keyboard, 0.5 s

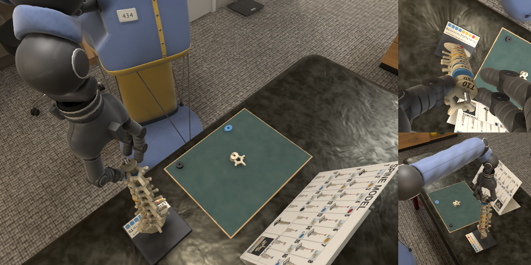R -163 468 285, 7 100 7, 43 -9 90, 28, tips 0 -23 177, 15 29 178, -15 25 181. Base. Camera 1551, -2 79 61, 100 3 0

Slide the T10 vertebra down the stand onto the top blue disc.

> f13 w1 x14
